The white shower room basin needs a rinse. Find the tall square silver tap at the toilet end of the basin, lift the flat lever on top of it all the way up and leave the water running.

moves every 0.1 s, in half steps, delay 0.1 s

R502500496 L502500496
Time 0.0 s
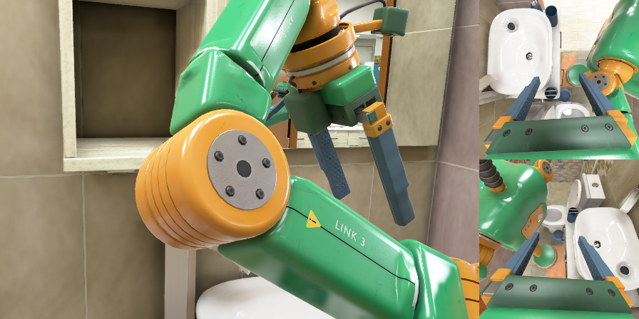C511 R602526370430568476471504596080e666520354 L531528358543588522544501410080e493512311

Le506494492
Le517486480
Le526480473
Le530478473
L500504509504496497500
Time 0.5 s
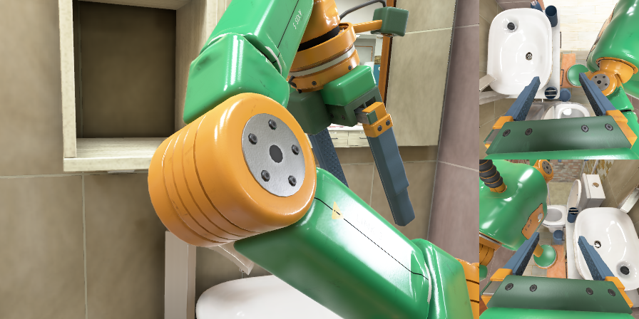C511 R602526370430568476471504596080e666520354 L531528358543588522544501410080e496510308

L495510527508492493500
L487522550515486488500
L477532574522478484500
L472538587526472480500
L470540592532470478500e478554491
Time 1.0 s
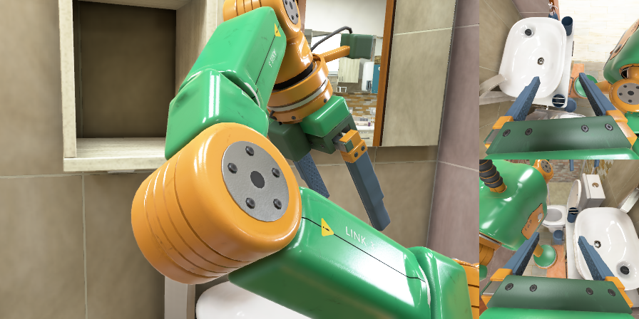C511 R602526370430568476471504596080e666520354 L528534371548579538555506417080e494514307

L469540594534468479500e486550484
L469540594534464479500e492542485
R502500496 L469540594534464477500e496532486
L467538593534462477500e497522494
L465536592534458479500e495508504
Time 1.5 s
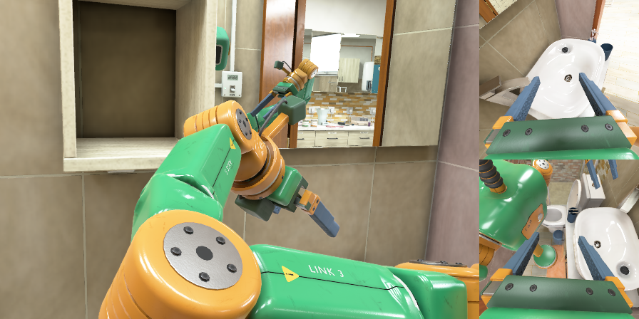C511 R602526370430568476471504596080e666520354 L519545396546553571579513440080e490526304

L465534588534456479500e495490518
L466530577530458482500e498462535
L473522565525460486500e501438559
L478516559523458487500e500440581
L483512559521454486500e493474600
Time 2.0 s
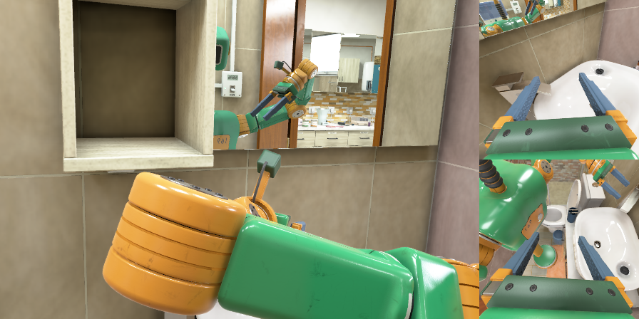C511 R601526370430568476471504596080e666520354 L511553418522525594596509475080e488522312

L479514557515448488500e485518603
L480514539509454491500
L487508520505466496500
L493500514505472496500
L492498511505472496500
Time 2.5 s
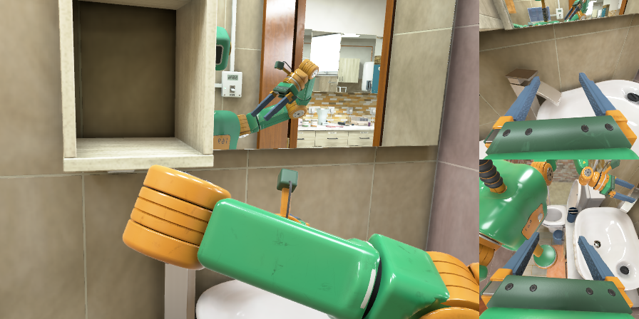C511 R602526371430568476471504596080e666520354 L507556430487514598599503513080e485525333

L483500511505468496500e506678535
L481502510502466496500e536666548
L494500515501468498500e557622568
L493502517499462497500e570588577
L488502519500452496500e585562588
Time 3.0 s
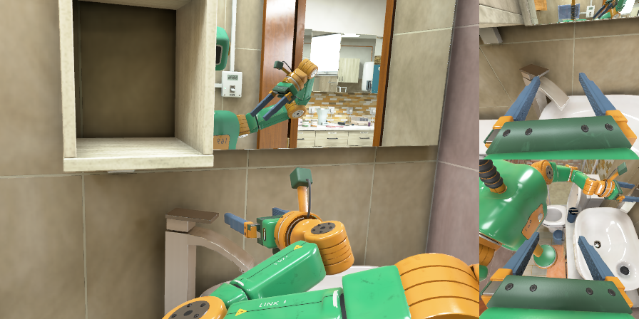C511 R601526370430568476471504596080e666520354 L503556434459514590591499542080e490561346

L484506518500444496500e593536590
L477510517497442496500e591512581
L474512516496444498500
L474516511496448500500
L476518508497456501500
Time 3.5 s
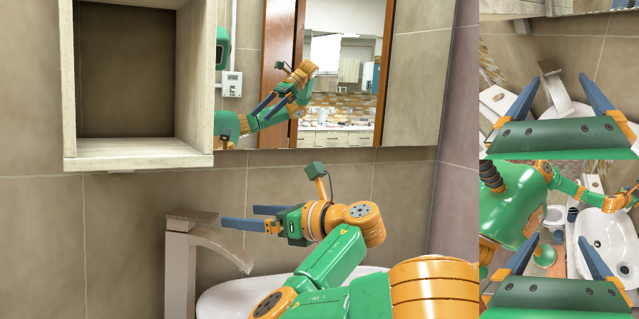C511 R602526370430568476471504596080e666520354 L498558439420517558559499581080e513569367

L483516502498470499500
L489512499498482499500
L493506496500492500500
hold
hold
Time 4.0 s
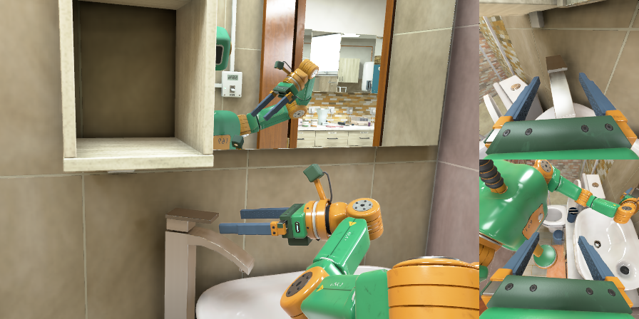C511 R602526370430568476471504596080e666520354 L495561440410517540540500591080e523565374

hold
hold
hold
L500500496
hold
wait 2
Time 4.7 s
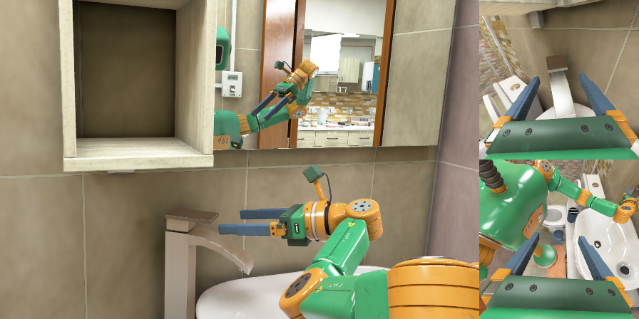C511 R602526370430568476471504596080e666520354 L495561440410517540541500591080e523566374

L473500504500500500493
L446502512500498500486
L434506518
L439508518503498499500
L463502510
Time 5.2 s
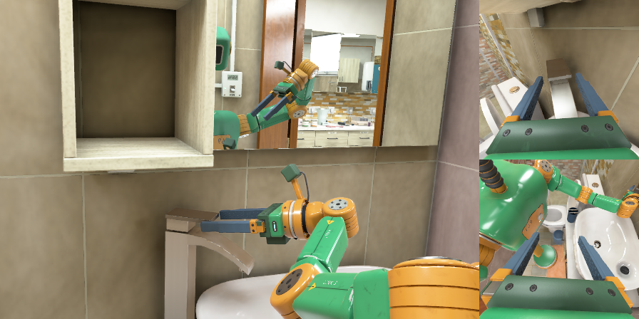C511 R602526370430568476471504596080e666520354 L485562444410517539540501592066e520564374

hold
L502498496
L502498496500500500460
L499498497500500500460
L499500497500500500460
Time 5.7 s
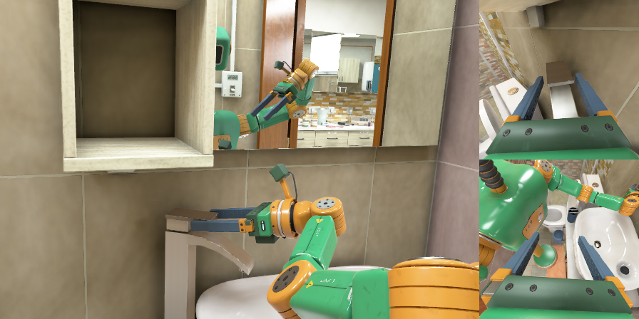C511 R602526370430568476471504596080e666520354 L482562445409517539539500592054e519563374

L500500496500500500490
L500500496500500500490
L500500496500500500490
hold
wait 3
L498496495497500492500
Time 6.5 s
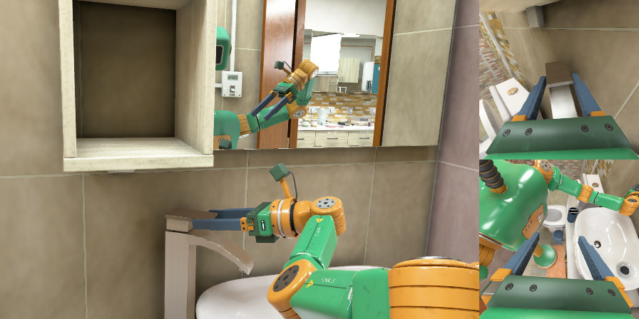C511 R602526370430568476471504596080e666520354 L482562445409517539539500592052e519563374

L497492496496500482500
L493486496494500472500
L490482497494500468500
L488480501495500466500
L487480500497500467500
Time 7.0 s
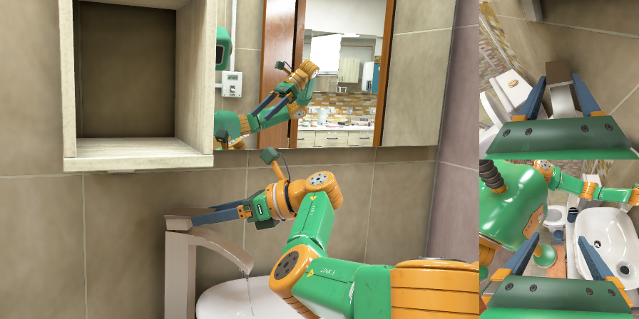C511 R602526370430567476471504596080e666520354 L481560445414535536539500592052e519558376

L486482502498500470500
L486484502499500472500
L486488502501500480500
L487492502502500488500
R495500497 L490494502504500493500
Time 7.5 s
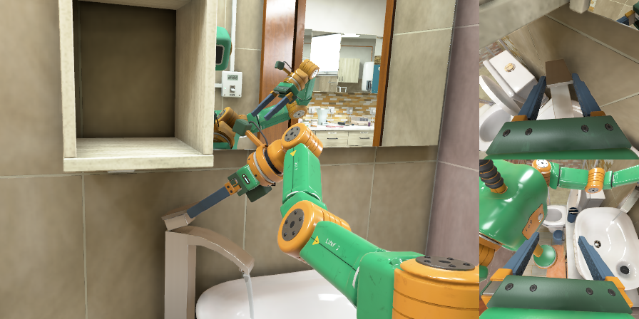C511 R603526370430567476471504596080e666520354 L479557445426559532538497592052e521544380

hold
hold
hold
hold
hold
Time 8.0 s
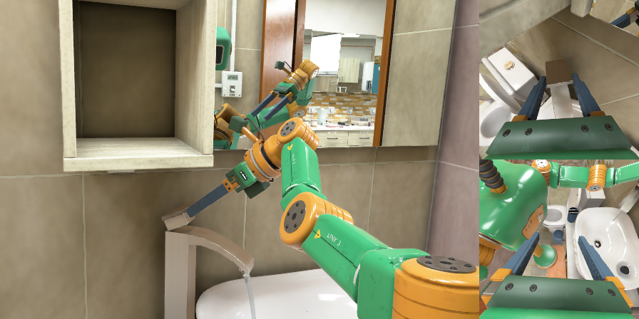C511 R603526370430568476471504596080e666520354 L479557445428562532538497593052e522542380

hold
hold
hold
hold
hold
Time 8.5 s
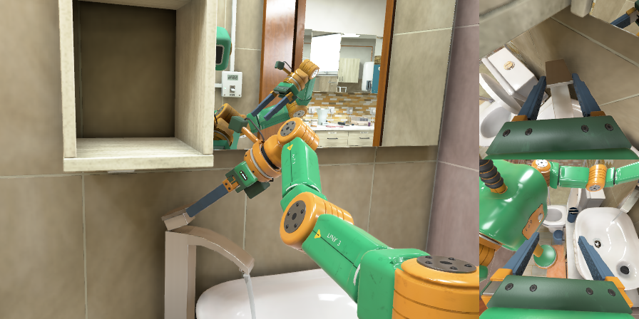C511 R603526370430568476471504596080e666520354 L479557445428562532538497593052e522542380

hold
hold
hold
hold
hold
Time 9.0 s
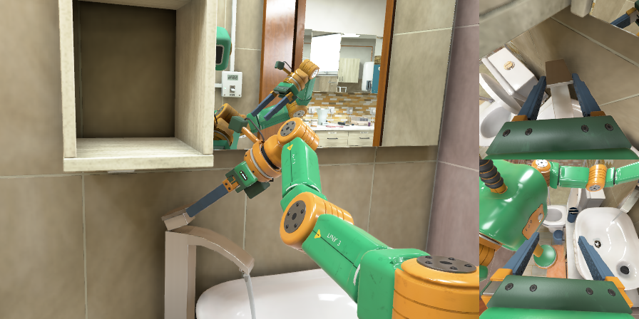C511 R603526370430568476471504596080e666520354 L479557445428562532538497593052e522542380

hold
hold
hold
hold
hold
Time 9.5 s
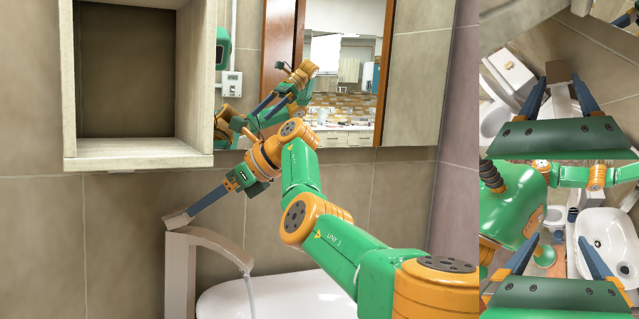C511 R603526370430568476471504596080e666520354 L479557445428562532538497593052e522542380

hold
hold
hold
hold
hold
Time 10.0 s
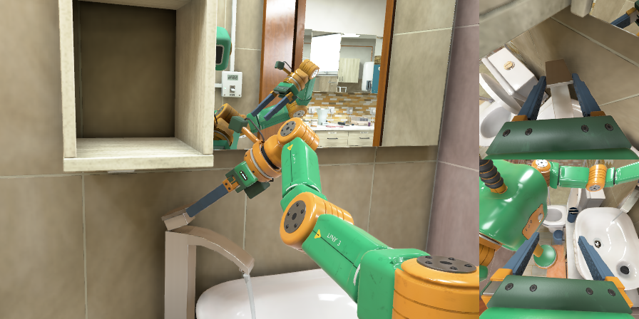C511 R603526370430568476471504596080e666520354 L479557445428562532538497593052e522542380

hold
hold
hold
hold
hold
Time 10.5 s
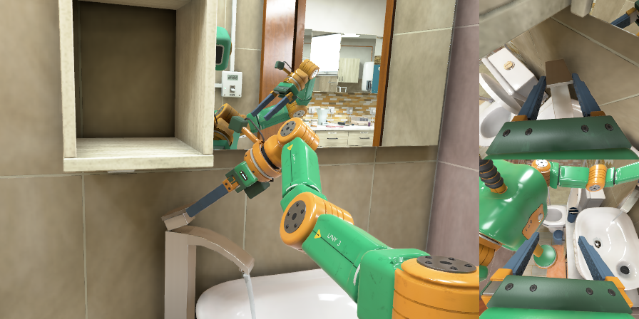C511 R603526370430568476471504596080e666520354 L479557445428562532538497593052e522542380

hold
hold
hold
hold
hold
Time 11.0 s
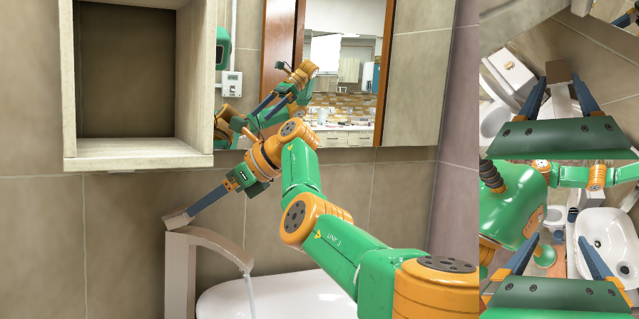C511 R603526370430568476471504596080e666520354 L479557445428562532538497593052e522542380

hold
hold
hold
hold
hold
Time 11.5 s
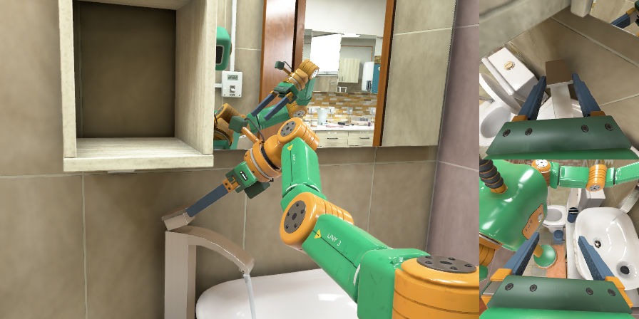C511 R603526370430568476471504596080e666520354 L479557445428562532538497593052e522542380

hold
hold
hold
hold
hold
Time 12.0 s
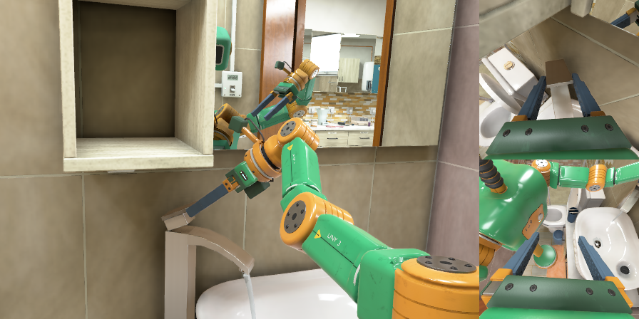C511 R603526370430568476471504596080e666520354 L479557445428562532538497593052e522542380

hold
hold
hold
hold
hold
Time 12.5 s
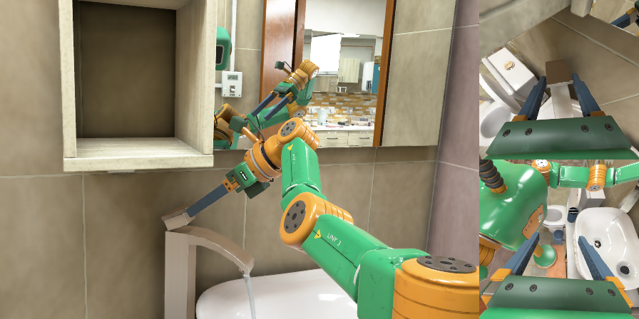C511 R603526370430568476471504596080e666520354 L479557445428561532538497593052e522542380

L490496502
L490494502505500498500
L487494502506500497500
L487492502505500496500
L485492503
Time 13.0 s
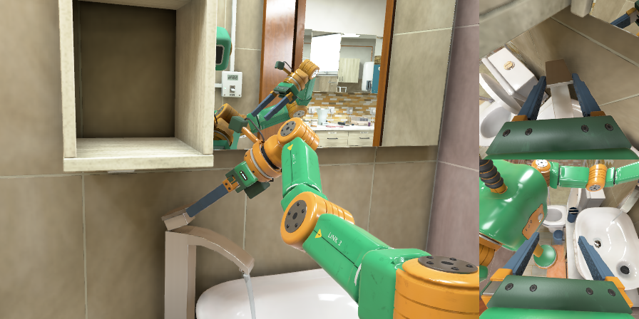C511 R603526370430567476471504596080e666520354 L479557445428562532538497593052e522542380

L485492503506500497500
hold
hold
hold
hold
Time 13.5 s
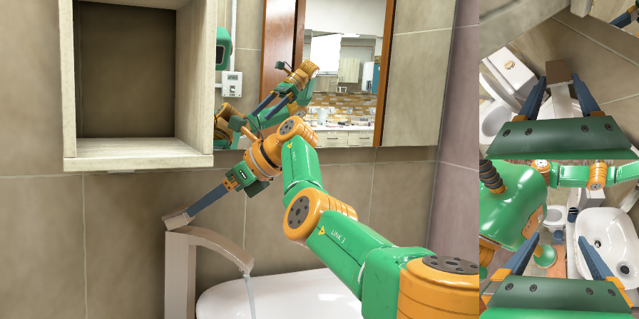C511 R603526370430567476471504596080e666520354 L478557445428563531538497593052e522541380

hold
hold
hold
hold
hold
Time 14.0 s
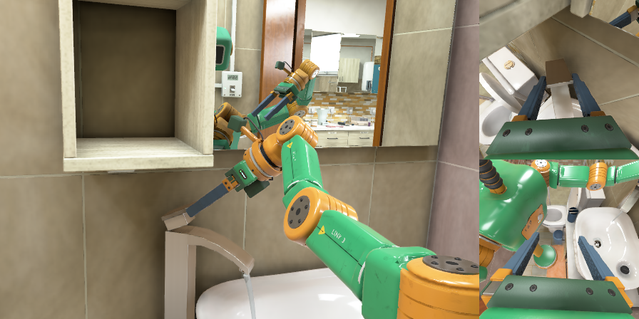C511 R603526370430567476471504596080e666520354 L478557445429563531538497593052e522540380

hold
hold
hold
hold
hold
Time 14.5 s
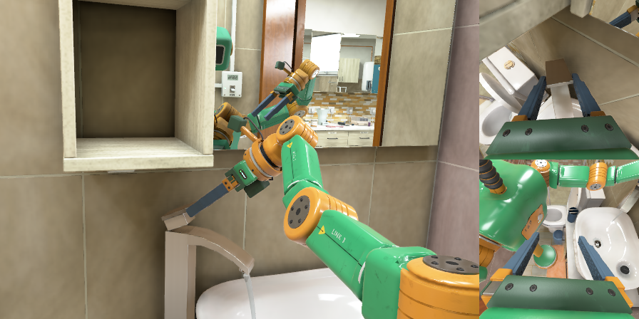C511 R603526370430567476471504596080e666520354 L478557445429563531538497593052e522540380

hold
hold
hold
hold
hold
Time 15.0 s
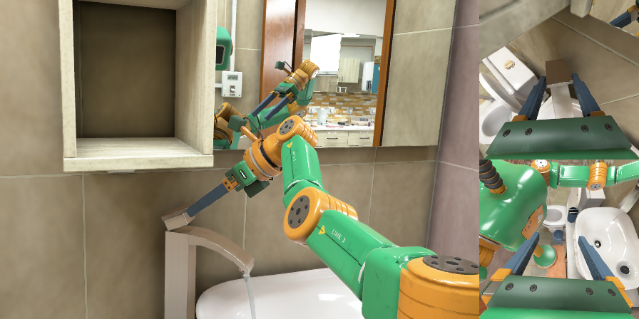C511 R603526370430567476471504596080e666520354 L478557445429563531538497593052e522540380

hold
hold
hold
hold
hold
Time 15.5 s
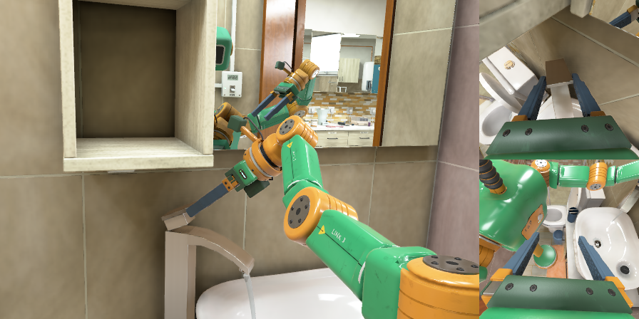C511 R603526370430567476471504596080e666520354 L478557445429563531538497593052e522540380

hold
hold
hold
hold
hold
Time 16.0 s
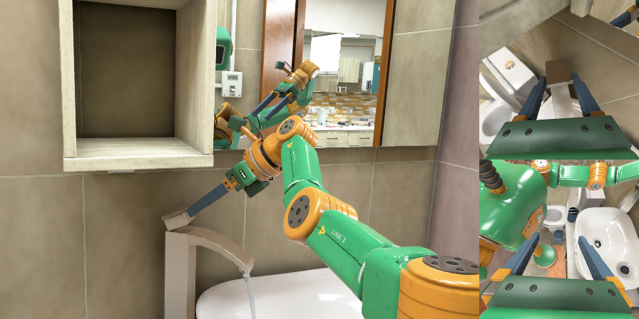C511 R603526370430567476471504596080e666520354 L478557445429563531538497593052e522540380

hold
hold
hold
hold
hold
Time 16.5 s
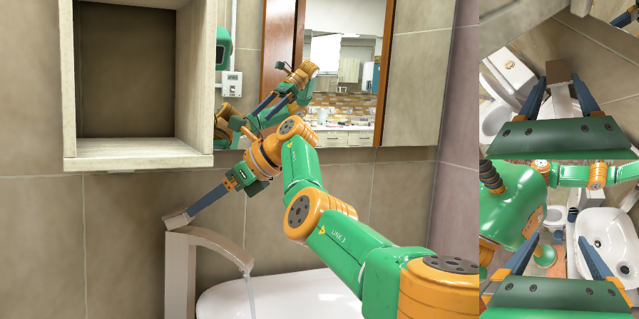C511 R603526370430567476471504596080e666520354 L478557445429563531538497593052e522540380

L490494502504500500500
L494496499502500501515
L496496498
hold
hold
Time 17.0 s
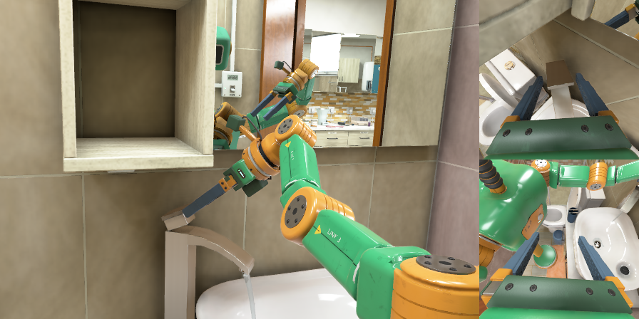C511 R601526370430568476471504596080e666520354 L477557446428563531538497593067e522540380

L510496494
L523486487
L535474480500500500507
R499500497 L554464470
L571460463498500499510
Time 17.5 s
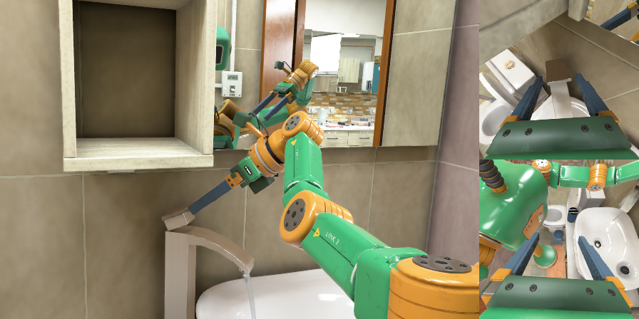C511 R602526370430568476471504596080e666520354 L482554444428562532538497592069e523541380

L578462464
Re498502504 L578466468499500502500e569506511
L562476472e583514510
L544488476e565506505
L524492485e537494503
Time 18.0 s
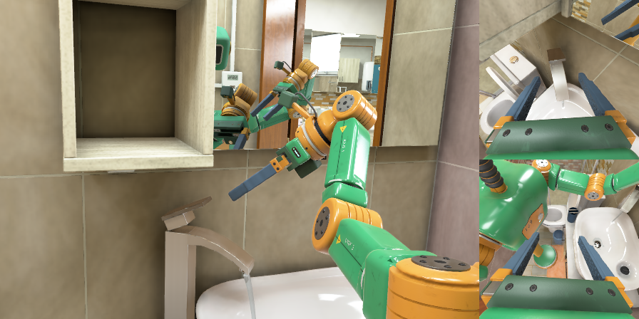C511 R602526370430568476471504596080e666520354 L501545437429562533539496592079e534544382

Le515494501
L497500494
hold
hold
hold
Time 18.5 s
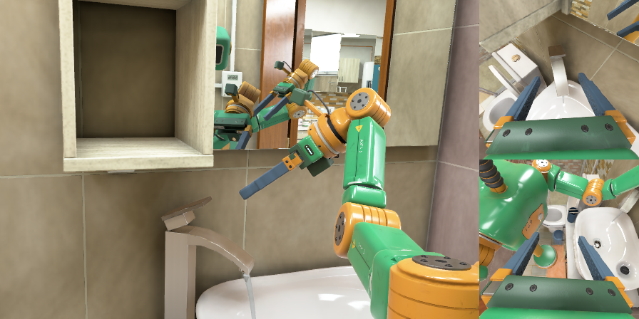C511 R602526370430568476471504596080e666520354 L504544435429562532538497592079e539544382

hold
hold
hold
hold
hold
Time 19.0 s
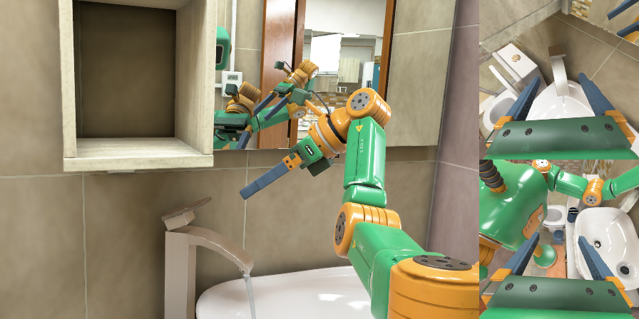C511 R602526370430568476471504596080e666520354 L504544435428562532538497592079e539544382

hold
hold
hold
hold
hold
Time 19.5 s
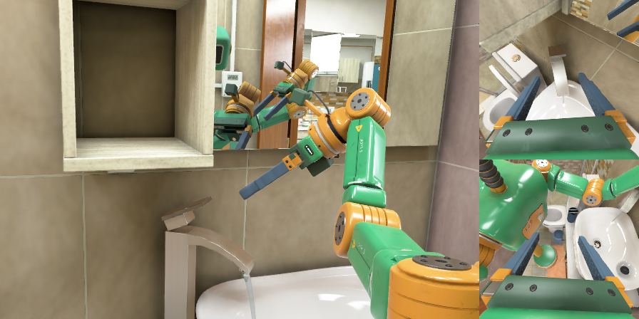C511 R602526370430568476471504596080e666520354 L504544435428562532538497592079e539544382

hold
hold
hold
hold
hold
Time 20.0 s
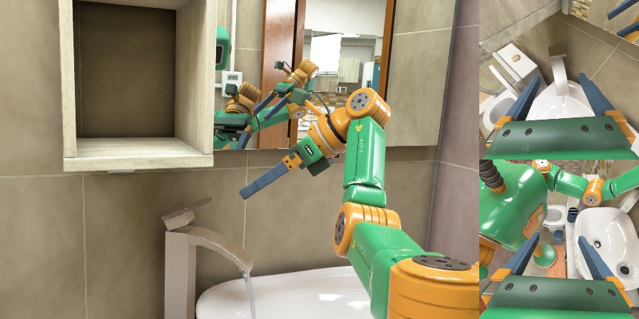C511 R602526370430568476471504596080e666520354 L504544435428562532538497592079e539544382

hold
hold
hold
hold
hold
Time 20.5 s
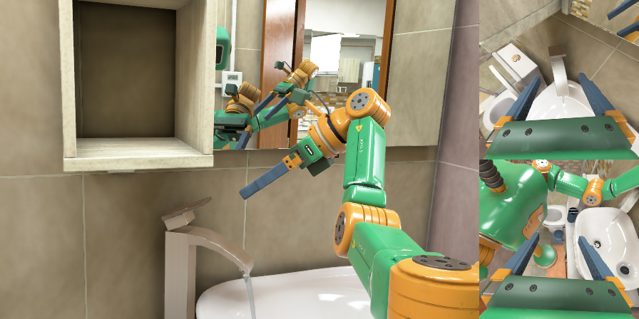C511 R602526370430568476471504596080e666520354 L504544435428562532538497592079e539544382

hold
hold
hold
hold
hold
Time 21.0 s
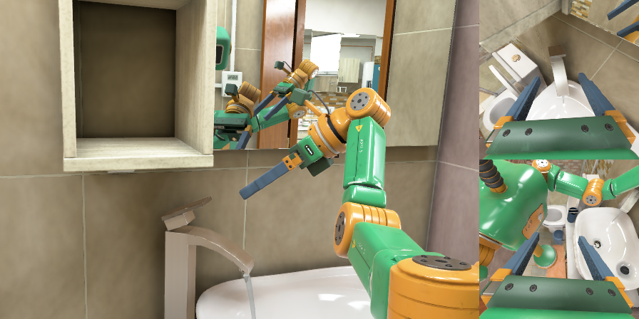C511 R602526370430568476471504596080e666520354 L504544435428562532538497592079e539544382

hold
hold
hold
hold
hold
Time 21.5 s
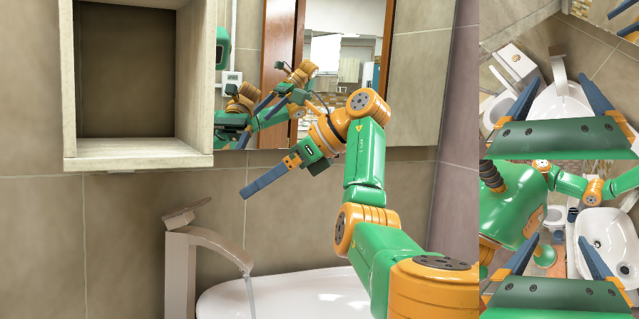C511 R602526370430568476471504596080e666520354 L504544435428562532538497592079e539544382

hold
hold
hold
hold
hold
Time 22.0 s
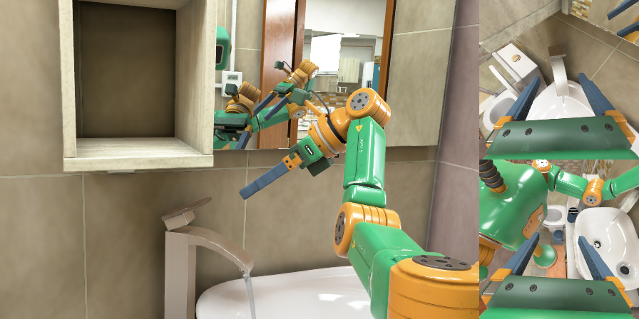C511 R602526370430568476471504596080e666520354 L504544435428562532538497592079e539544382

hold
hold
hold
hold
hold
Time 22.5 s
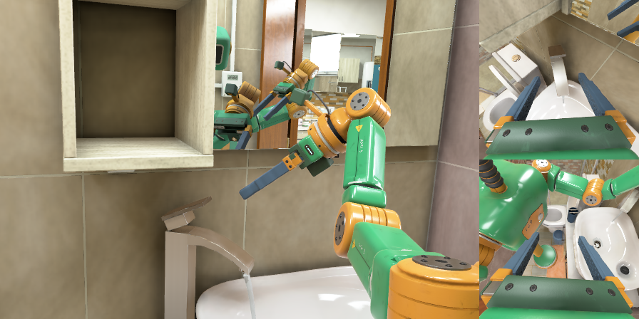C511 R602526370430568476471504596080e666520354 L504544435428562532538497592079e539544382

hold
hold
hold
hold
hold
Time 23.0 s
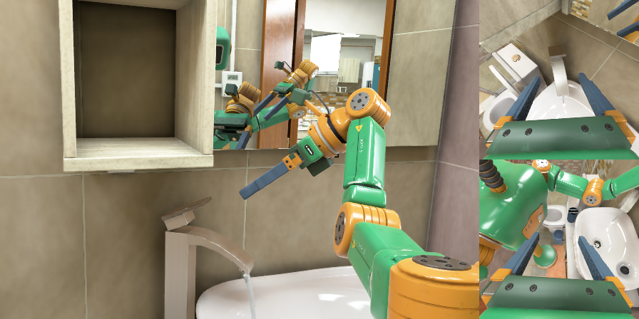C511 R602526370430568476471504596080e666520354 L504544435428562532538497592079e539544382

hold
hold
hold
hold
hold
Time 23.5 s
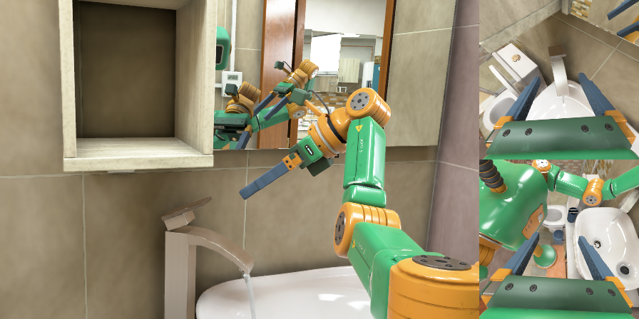C511 R602526370430568476471504596080e666520354 L504544435428562532538497592079e539544382

hold
hold
hold
hold
hold
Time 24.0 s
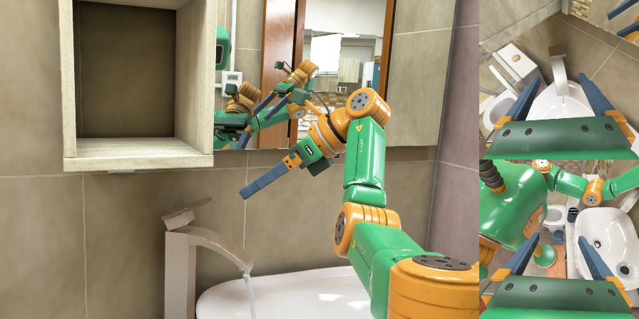C511 R602526370430568476471504596080e666520354 L504544435428562532538497592079e539544382

hold
hold
hold
hold
hold
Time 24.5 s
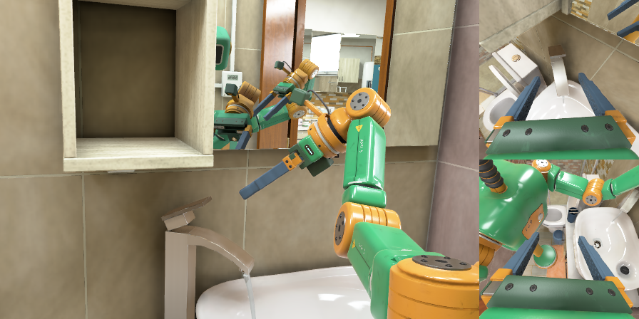C511 R602526370430568476471504596080e666520354 L504544435428562532538497592079e539544382

hold
hold
hold
hold
hold
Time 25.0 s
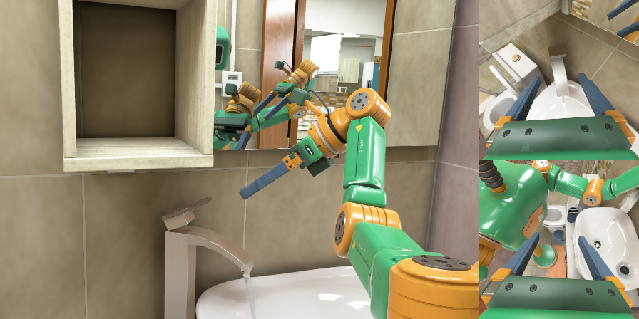C511 R602526370430568476471504596080e666520354 L504544435428562532538497592079e539544382

hold
hold
hold
hold
hold
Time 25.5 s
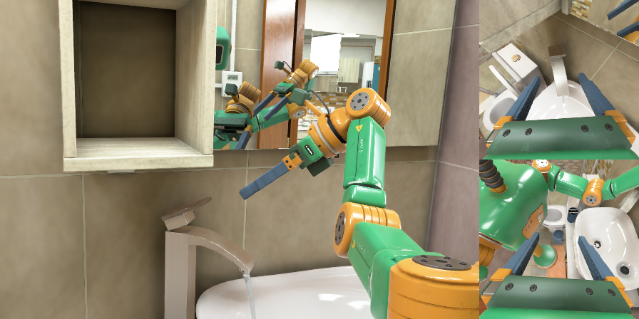C511 R602526370430568476471504596080e666520354 L504544435428562532538497592079e539544382

hold
hold
hold
hold
hold
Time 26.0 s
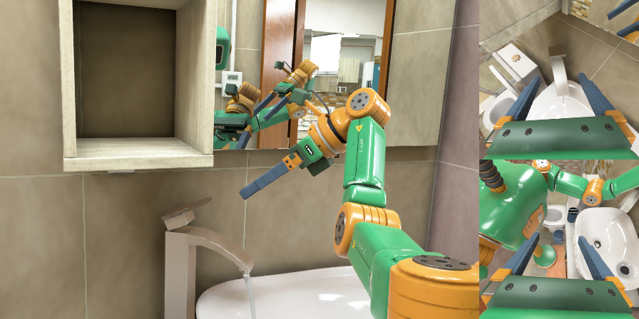C511 R602526370430568476471504596080e666520354 L504544435428562532538497592079e539544382

hold
hold
hold
hold
hold
